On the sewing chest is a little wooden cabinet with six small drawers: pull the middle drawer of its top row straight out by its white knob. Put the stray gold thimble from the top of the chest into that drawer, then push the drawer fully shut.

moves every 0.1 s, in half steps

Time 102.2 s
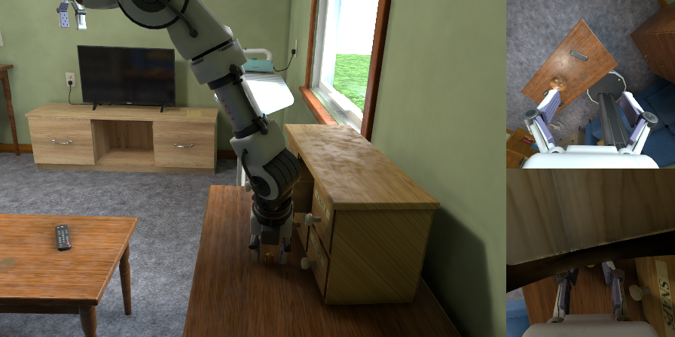C521 R513611427503592539600500492040e466496405 L367520578500600500573500431096e325415534

hold
hold
hold
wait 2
R496480493498508501500
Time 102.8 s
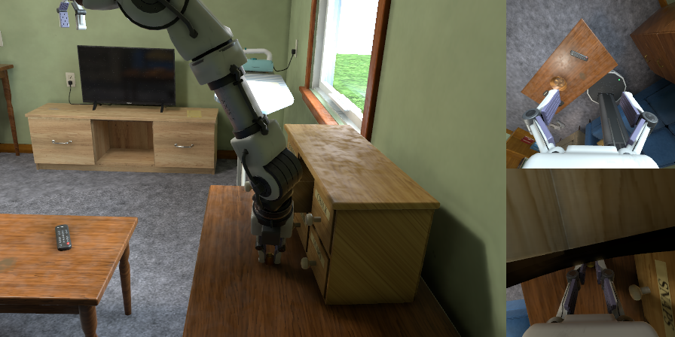C521 R513611427503592539600500492016e466496405 L367520578500600500573500431096e325416534

R496460484495518503500
R496438477491528505500
R495428475489534506500
R497420481488536507500
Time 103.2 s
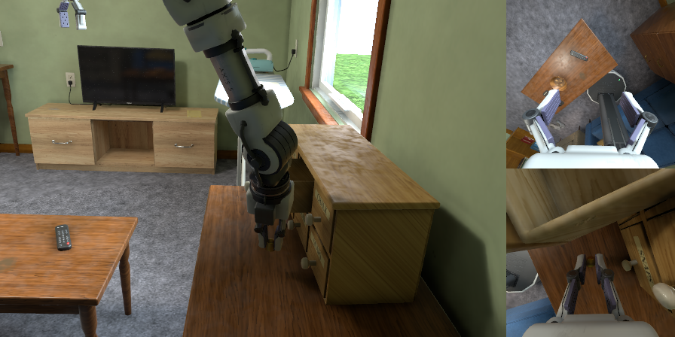C521 R512601422507594533597502474016e466483397 L367520578500600500573500431096e325415534

R499418487488538507500
R501416493488538507500
R501416497488538507500
R501414497488538507500
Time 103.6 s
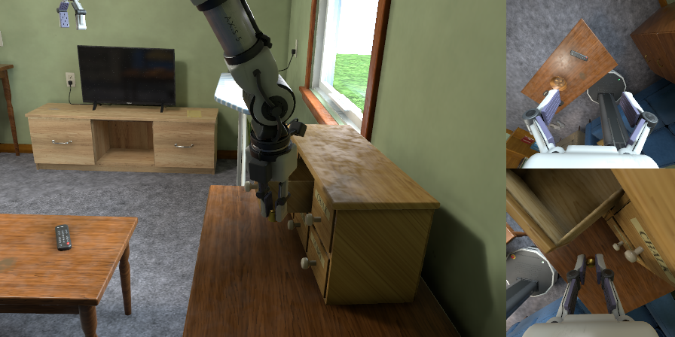C521 R513582421511597522584503446016e463469386 L367520578500600500573500431096e325416534

R502414499488538507500
R502420504487538505500
R499428510489538504500
R497440520492538502500
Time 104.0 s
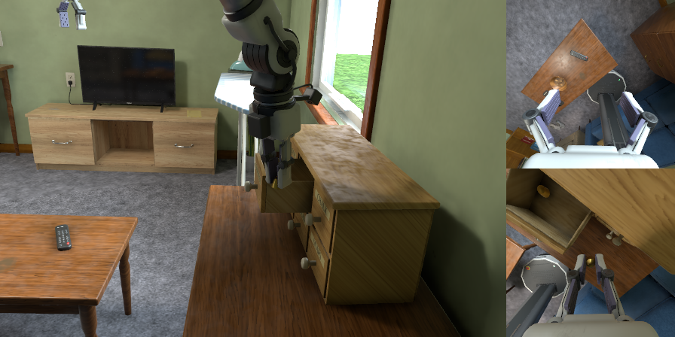C521 R514567422512598512567501425016e460460383 L367520578500600500573500431096e325416534

R496454530495538498500
R497468536501536493500
R495476541505536488500
R496486546507536484500
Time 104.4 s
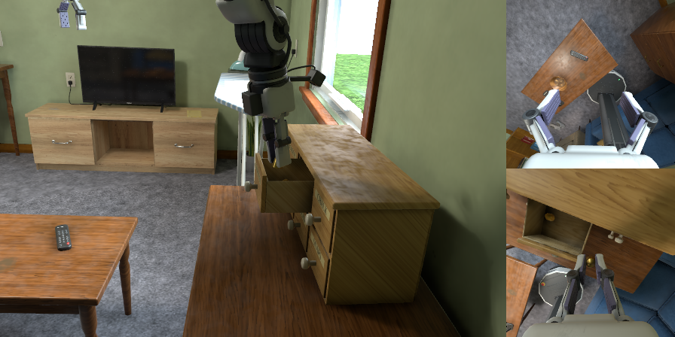C521 R514561430521597508545498411016e459453388 L367520578500600500573500431096e325416534

R495492553506536483500
R492496557506534483500
R493498558507534484500
R498504554507534484500
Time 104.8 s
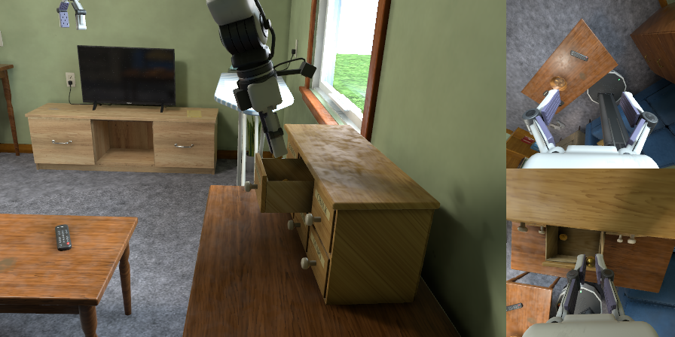C521 R514561442534594505521498402016e459450401 L367520578500600500573500431096e325416534

R500512546507530487500
R503522530504520491500
R505524513503508496500
R504516503
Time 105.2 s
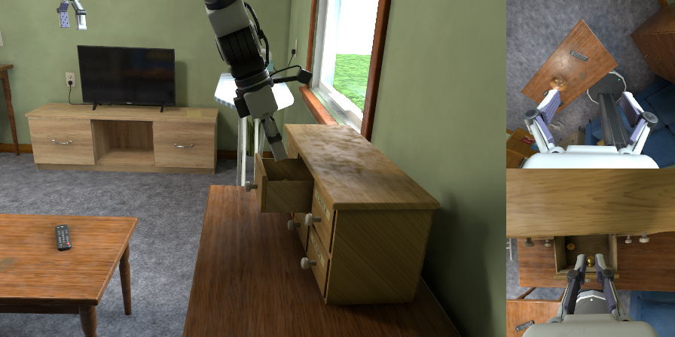C521 R515565448539592503509499400016e459452414 L367520578500600500573500431096e325415534

hold
hold
hold
R496496500
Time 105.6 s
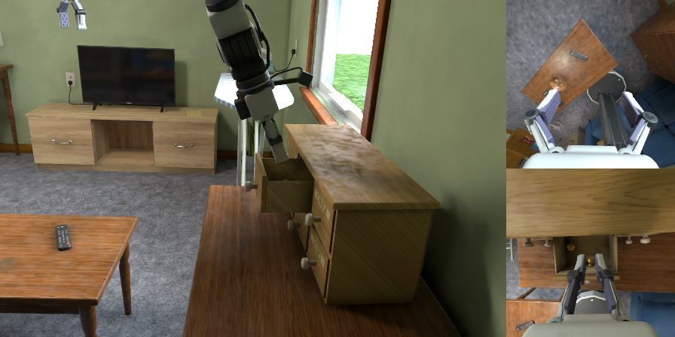C521 R516566448539592504510500400016e459452414 L367520578500600500573500431096e325415534

hold
hold
R504514498
R511530499
